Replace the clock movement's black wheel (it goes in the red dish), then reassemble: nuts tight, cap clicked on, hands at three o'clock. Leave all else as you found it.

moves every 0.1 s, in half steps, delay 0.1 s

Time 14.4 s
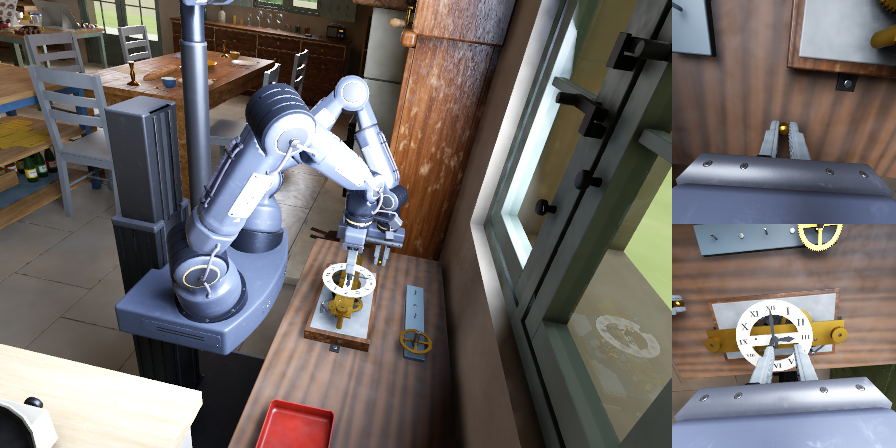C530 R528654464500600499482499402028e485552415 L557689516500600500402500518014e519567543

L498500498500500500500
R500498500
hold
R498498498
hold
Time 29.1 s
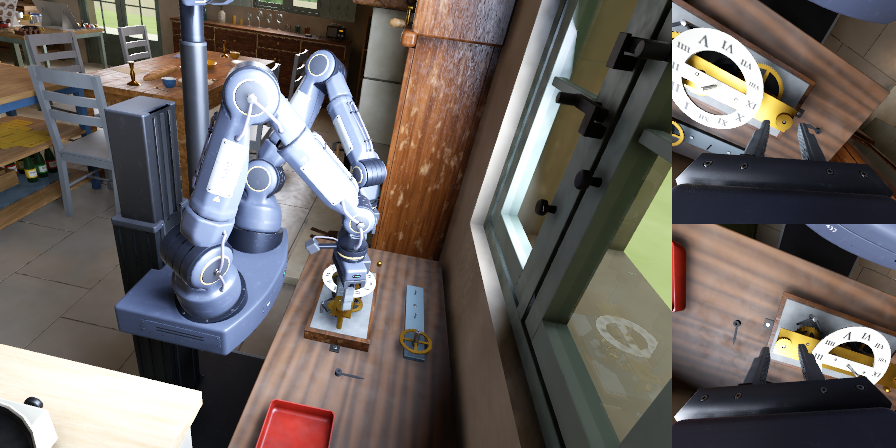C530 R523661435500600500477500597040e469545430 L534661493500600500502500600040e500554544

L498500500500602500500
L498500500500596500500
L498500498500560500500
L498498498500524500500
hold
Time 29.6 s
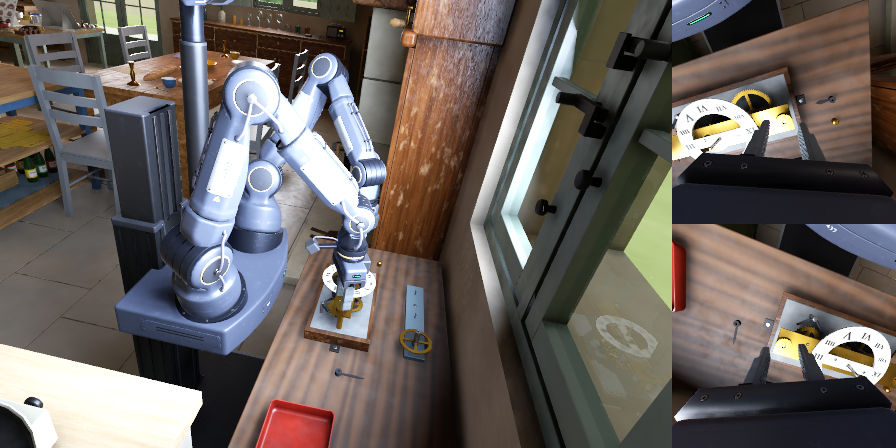C530 R523661435500600500477500597040e469545430 L534661493500600500554500584040e502555547

hold
R498506498 L500504500
R498514498e511504514 L500512500
R498524500e517508527 L498524500
R498528500e521512533 L498530500
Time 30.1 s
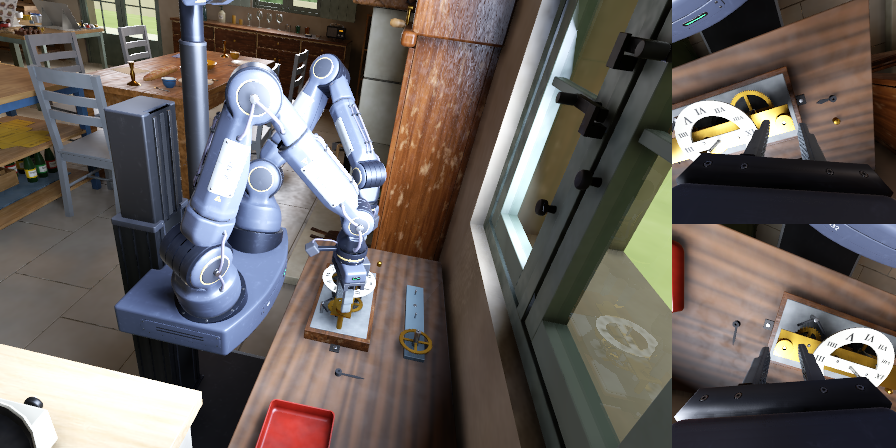C530 R523664435500600500477500597040e471546433 L534664493500600500554500584040e504556546

R498526500e519512527 L498526500
R498518500e514508520 L498518498
R498508500e508504511
Re503502504
hold
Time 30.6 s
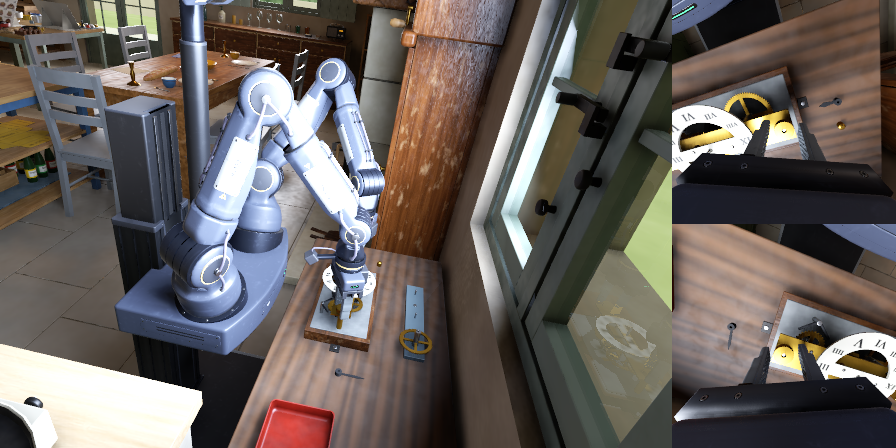C530 R523668435500600500477500597040e474548437 L534668493500600500554500584040e507558545

R498500498500500500460 L498498500500500500460
hold
hold
hold
hold
hold
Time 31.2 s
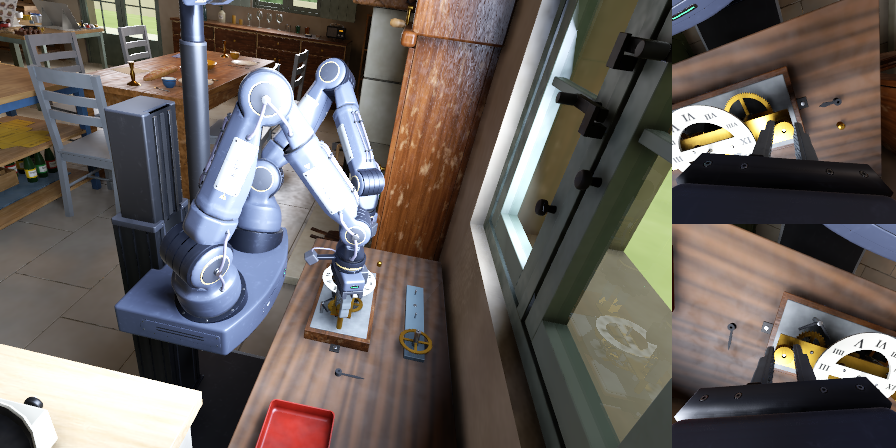C530 R523668435500600500477500597026e474548437 L534668493500600500554500584026e507558545

R500498500500492500500 L498500500500492500500
R500498500500454500500e502500498 L498500500500452500500
R500498500500410500500 L498500500500410500500
R500498500500388500500 L498500500500390500500
R498498500502382500500 L498500500500382500500
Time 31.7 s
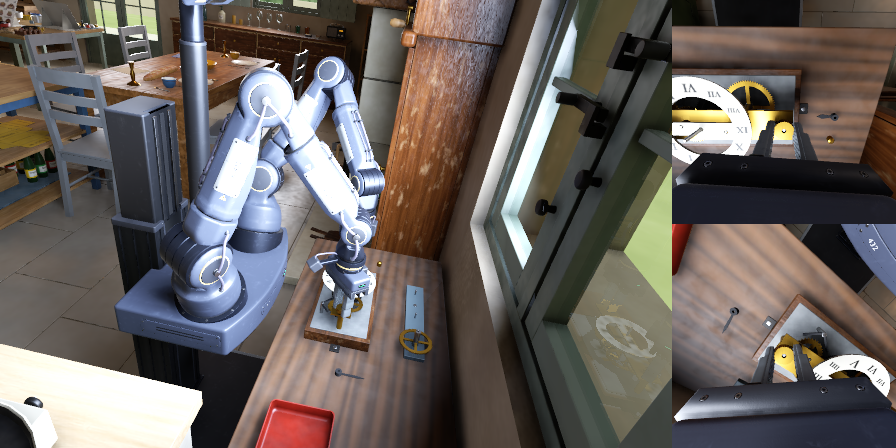C530 R523668435500600499432500573025e475548433 L534668493500600500505500600026e505556543

R498498500502384500500 L498500500500382500500
R498498500502382500500 L498500500500382500500
R498498502500382500500 L498500500500382500500
R498498502500384500500 L498500500500384500500
R496498503500382500500 L498500500500382500500
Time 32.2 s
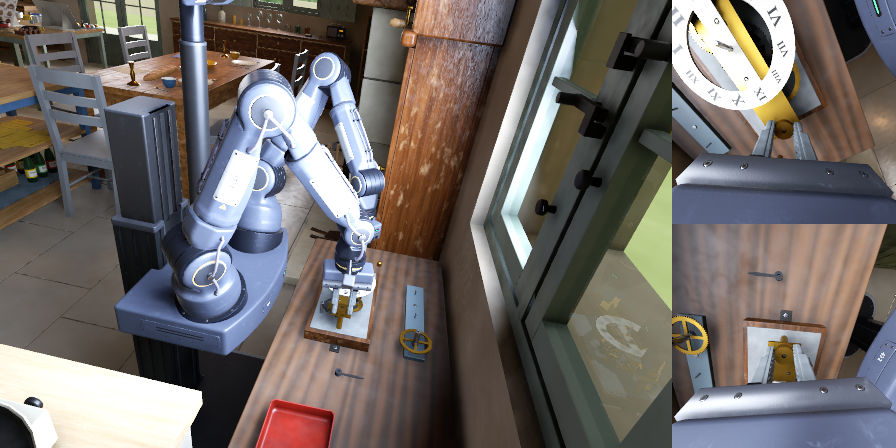C530 R523668435500600499402500478025e477548421 L534667493500600500416500555026e502553538

R496498503500382500500 L498500500500382500500
R496498501500384502500 L498500500500382500500
R496498501500382502500 L498500500500380500500
R496498501500382502500 L498500500500384500500
R496498501500384502500 L498500500500384500500
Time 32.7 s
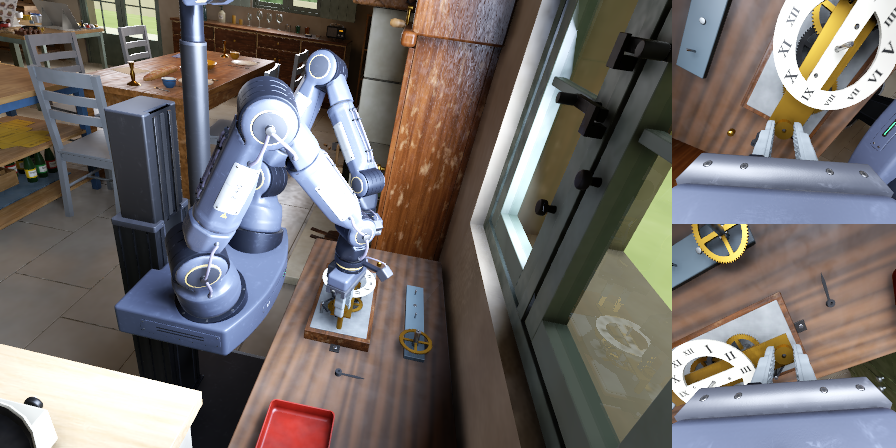C530 R524668435501600500470500405025e479549411 L534667493500600500411500455026e499550532

R496498501500384502500 L498500500500384500500
R496498499500382500500 L498500500500382500500
R496498499500382500500 L498500500500382500500
R496498499498384500500 L498500500500382500500
R496498499498384500500 L498500500500384500500
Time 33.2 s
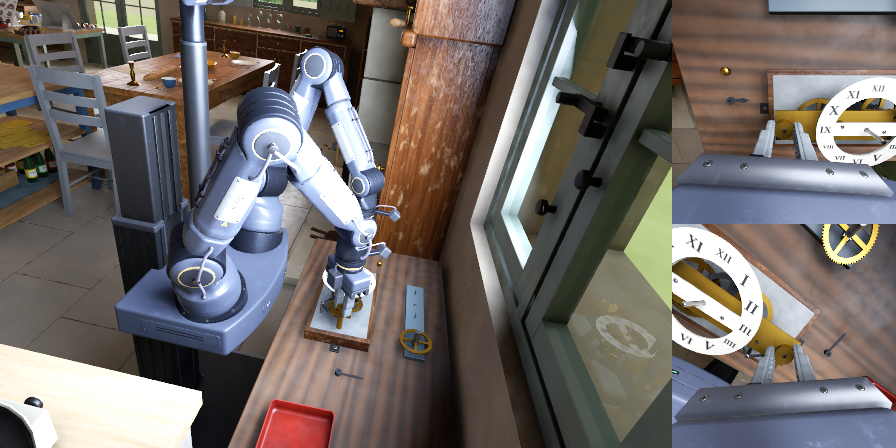C530 R523668435500600501567500426025e480552403 L534667493500600500494500400026e496548526

R496498499498384500500 L498500500500384500500
R496498499498382500500 L498500500500382500500
R497498496498384500500 L498500500500382500500
R497498496500382500500 L498500500500382500500
R497498496500382500500 L498500500500382500500
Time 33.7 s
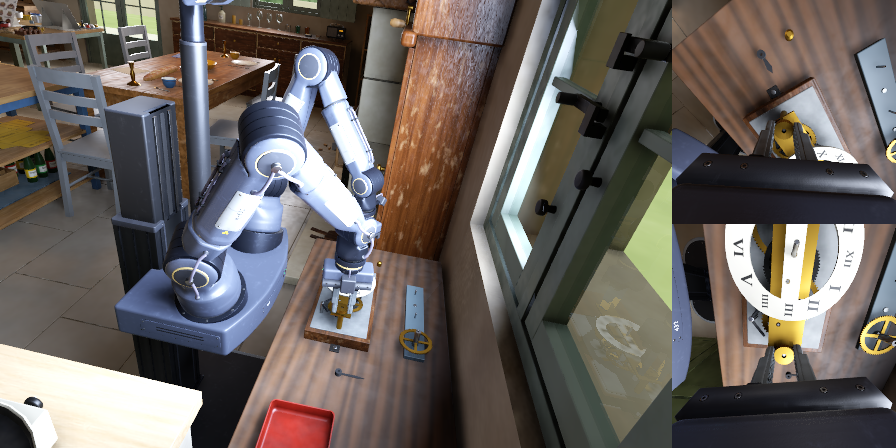C530 R523668436500600500598500520025e483555396 L534667493500600500583500444026e493547519

R498498498500382498500 L498500500500384500500
R500498498500384498500 L498500500500384500500
R500498498500382498500 L498500500500382500500
R500498498500382498500 L498500500500382500500
R500498498500384498500 L498500500500384500500
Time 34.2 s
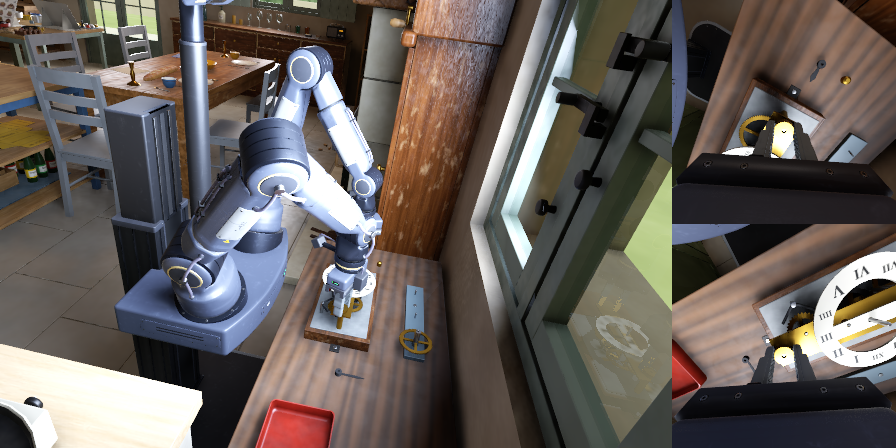C530 R523668435500600500522500598025e485559389 L534667493500600500585500552026e489546509

R500498498500392498500 L498500500500392500500
R500498500500428500500 L498500500500428500500
R500498500500472500500
hold
hold
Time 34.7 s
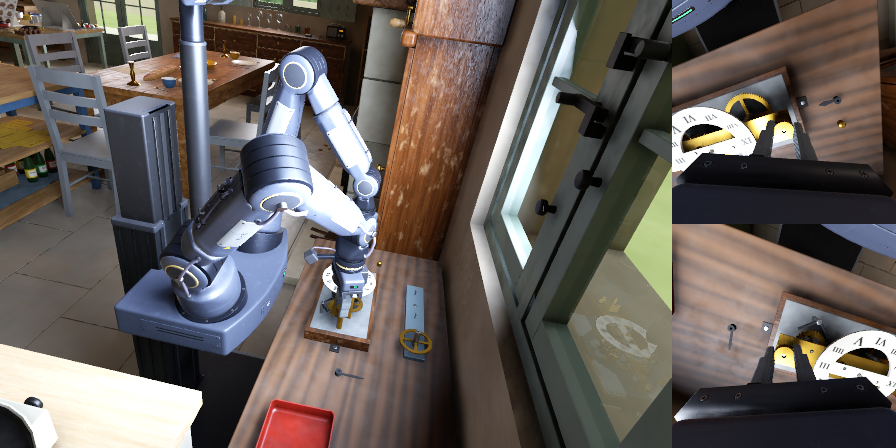C530 R523668435500600500479500598025e486562385 L534667493500600500556500583026e486547502

R500498500500502500512 L498500500500500500512
hold
hold
hold
R498498500500510500500 L498498500500508500500
R498498500500548500500 L498498500500546500500
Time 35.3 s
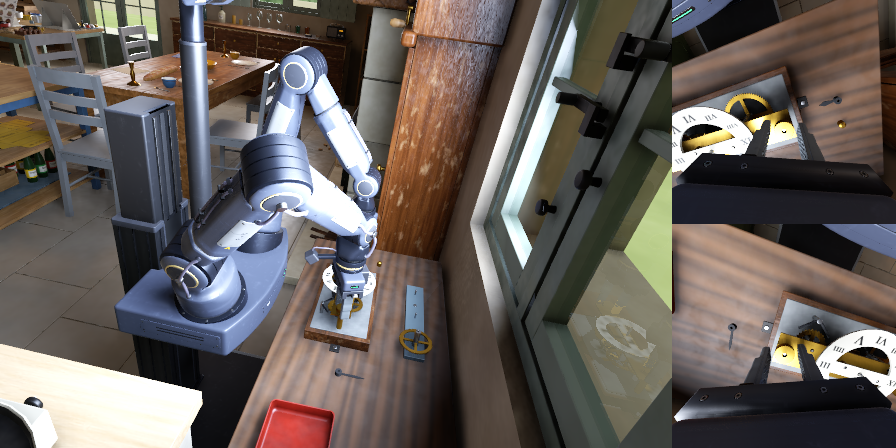C530 R523667435500600500481500598037e486561385 L534667493500600500557500582038e487547502

R498500502500588500500 L498498500500588500500
R498500502500610500500 L498500502500612500500
R498500500500616500500 L500500500500616500500
R498498500500618500500 L500498500500616500500
R498498500500618500500 L498498500500618500500
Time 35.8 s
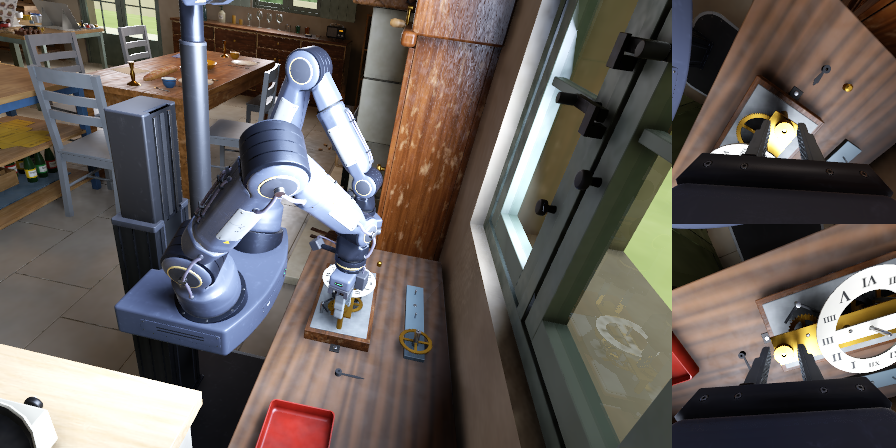C530 R523668435500600500559500581037e483557392 L534668492500600500599500514038e491546512

R498498500500616500500 L498498502500616500500
R498500500500616500500 L498498500500616500500
R498498500500618500500 L498498500500616500500
R498498500500616500500 L498500500500616500500
R498498500500618500500 L498500500500618500500
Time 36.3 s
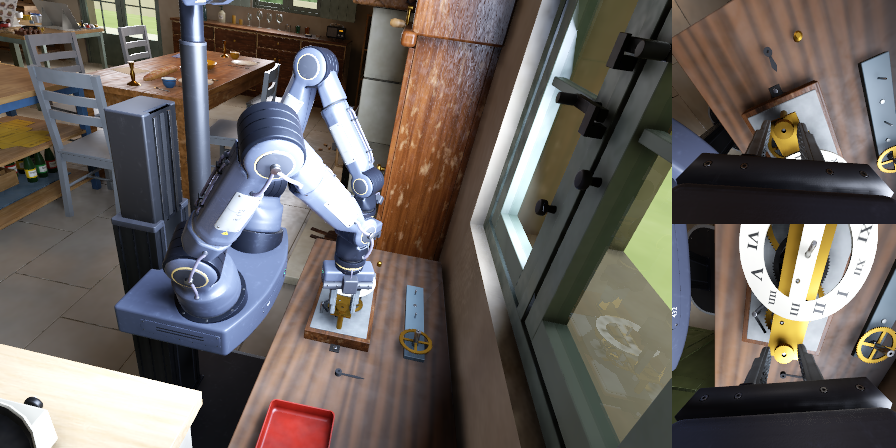C530 R523667435500600500600500490037e481553399 L534667493500600500563500422038e494547521

R498500500500618500500 L498500500500618500500
R498500500500616500500 L498498500500616500500
R498500500500616502500 L498498500500616500500
R498498500500618502500 L498498500500616500500
R498498500500618500500 L498500500500618500500
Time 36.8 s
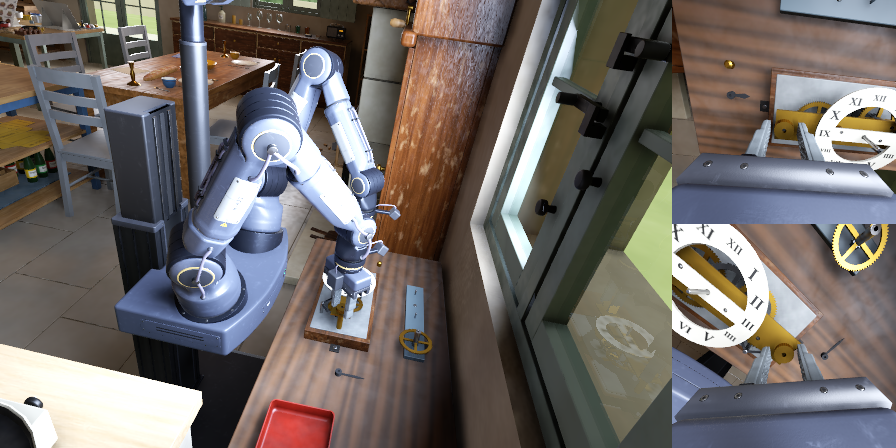C530 R523668435500600500542500409037e480550406 L534667493500600500464500407038e497549528

R498498500500616500500 L498500500500616500500
R498500500500616500500 L498500500500616500500
R498500500500616500500 L498498500500616500500
R498500500500616500500 L498498500500616500500
R498498500500616500500 L498498498500618500500
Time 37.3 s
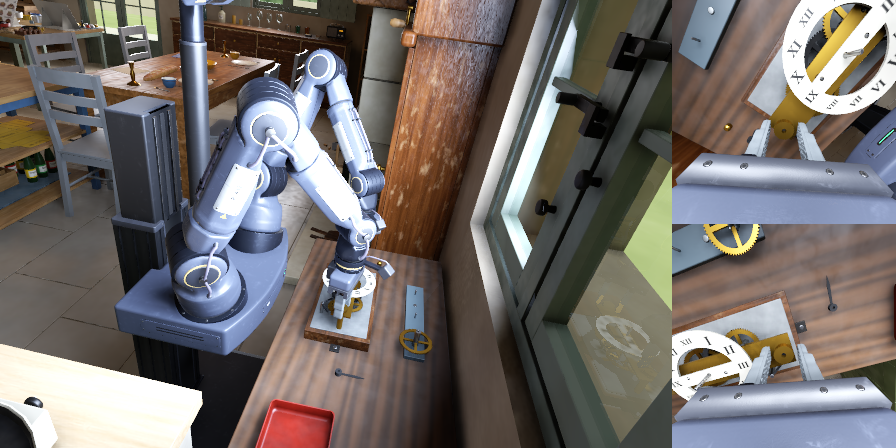C530 R523668435500600500442500418037e478548415 L534667493500600500401500484038e500551534

R498498500500616500500 L498500498500618500500
R498498500500618500500 L498500500500618500500
R498500498500618500500 L498498500500616500500
R498500498500616500500 L498498500500616500500
R498498500500616500500 L498498500500616500500
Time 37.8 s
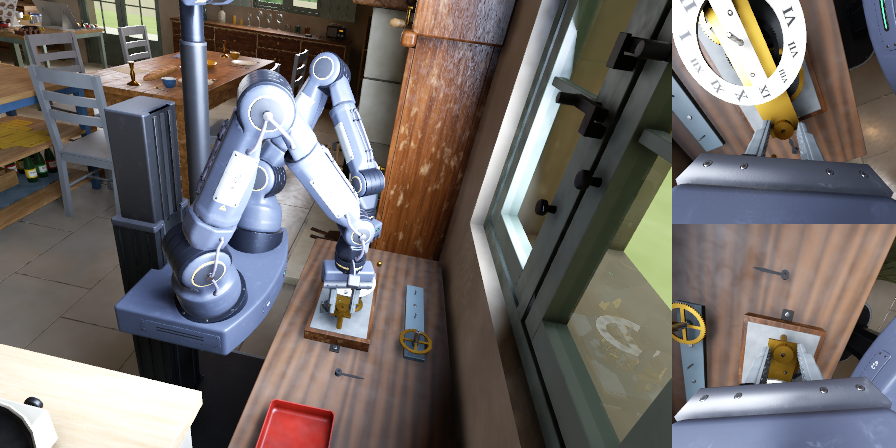C530 R523668435500600500402500519037e476547425 L534667493500600500445500583038e503554540

R498498500500616500500 L500500500500618498500
R500498500500616500500 L498500500500616500500
R498500498498616500500 L498500500500618500500
R498500500498616500500e493512571 L500498498500616500500
R496500501498618500500e489524604 L498498498500618500500
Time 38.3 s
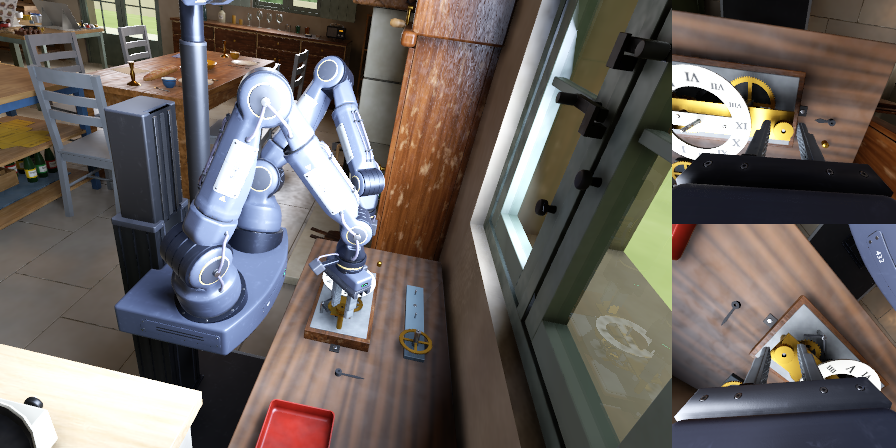C530 R523668435500600500468500595037e474548440 L534667493500600500545500589038e506557545

R498500500500608500500e489538622 L498498500500608500500
R500498500500570498500e491532589 L498500500498570500500
L498500500498530500500
hold
hold
